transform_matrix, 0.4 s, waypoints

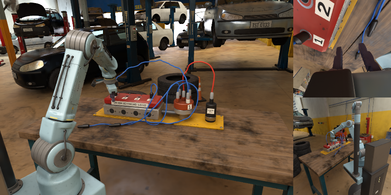R 528 210 150, 10 12 -99, -51 -85 -15, 38. Base. Camera -201 -666 529, 72 61 -33, 63 -78 -5
matrix: 0.855 -0.509 0.099 0.528 -0.518 -0.847 0.119 0.210 0.023 -0.153 -0.988 0.150; gripper: 0.038
base: 0.000 0.000 0.000

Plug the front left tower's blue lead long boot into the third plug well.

matrix: 0.772 -0.624 -0.119 0.517 -0.583 -0.770 0.259 0.176 -0.254 -0.130 -0.958 0.130; gripper: 0.041
base: 0.000 0.001 0.000
